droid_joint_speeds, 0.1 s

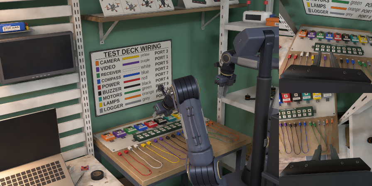R joints 6 2 17 88 -22 82 11, 424 -261 232, 21 0 -98, 0 -100 0, 27. L joints -48 17 -22 106 -57 34 63, 537 89 172, 73 0 -68, 1 -100 0, 27. Torso joints 384. Base. Camera -767 988 821, 81 -49 -32, -53 -84 -5

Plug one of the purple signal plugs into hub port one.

[-0.07, 0.00, -0.08, 0.02, 0.00, -0.02, 0.00, 0.76, 0.00, 0.01, -0.01, 0.01, -0.01, -0.02, 0.01, 0.76, -0.080, 0.000, 0.000, 0.00]
